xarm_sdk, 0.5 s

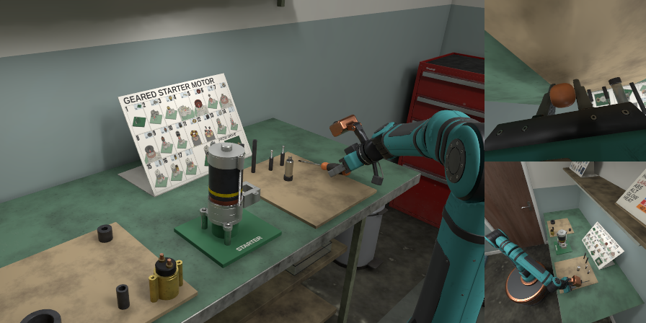R 484 -444 34, 70 -13 -70, 17 98 0, 32. Base. Camera 8 739 654, 52 -73 -44, -80 -59 4
arm.set_servo_cartesian([484.5, -443.9, 33.7, -179.8, 45.2, 170.1])
arm.set_gripper_position(245)
base.move(0.0, 0.0, 0.0)

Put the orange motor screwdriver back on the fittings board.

arm.set_servo_cartesian([483.6, -443.7, 27.7, -180.1, 44.6, 169.8])
arm.set_gripper_position(227)
base.move(0.0, -0.2, 0.0)
